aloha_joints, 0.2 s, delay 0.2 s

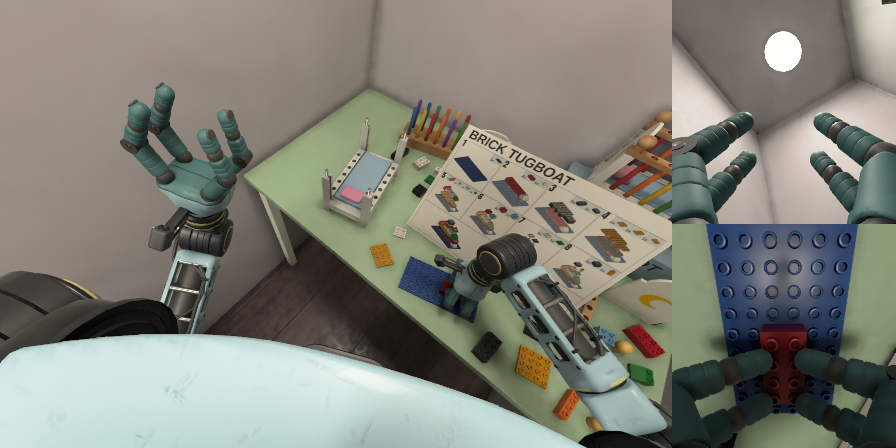R joints 5 39 -30 112 35 -94 50, 368 -227 20, 0 0 -100, 97 -23 1, 14, tips 19 -15 108, 19 15 108, -19 16 108, -19 -16 108. L joints -28 5 7 137 -9 64 98, 294 215 490, 14 -27 95, -2 -96 -27, 46, tips 19 31 131, 19 -31 131, -19 -31 131, -19 31 131. Torso joints 731. Base. Head 14 59. Camera 116 16 656, 50 13 -86, 25 -97 0
[-0.490, 0.091, 0.125, 2.389, -0.163, 1.117, 1.716, 0.41, 0.019, 0.031, 0.131, 0.019, -0.031, 0.131, -0.019, -0.031, 0.131, -0.019, 0.031, 0.131, 0.082, 0.675, -0.523, 1.963, 0.616, -1.643, 0.879, 0.12, 0.019, -0.015, 0.108, 0.019, 0.015, 0.108, -0.019, 0.016, 0.108, -0.019, -0.016, 0.108, 0.731, 0.000, 0.000, 0.000, 0.248, 1.031]

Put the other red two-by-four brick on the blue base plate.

[-0.490, 0.091, 0.125, 2.389, -0.163, 1.118, 1.716, 0.42, 0.019, 0.032, 0.130, 0.019, -0.032, 0.131, -0.019, -0.032, 0.131, -0.019, 0.031, 0.132, 0.083, 0.686, -0.508, 1.992, 0.633, -1.668, 0.884, 0.17, 0.019, -0.017, 0.108, 0.019, 0.018, 0.109, -0.019, 0.018, 0.109, -0.019, -0.018, 0.109, 0.731, 0.000, 0.000, 0.000, 0.248, 1.031]
